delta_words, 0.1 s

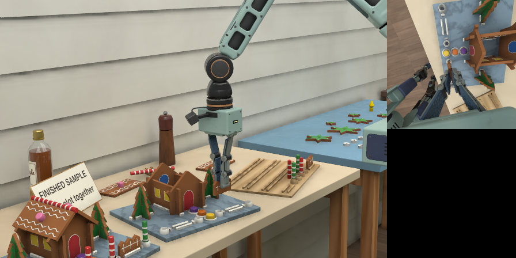R 58 449 1441, 1 100 0, -74 1 68, 7. Base. Camera 549, -1 22 98, 100 3 0

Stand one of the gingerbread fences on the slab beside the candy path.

R left 39 up 2 near 36 cw 3 close 1 B500500500
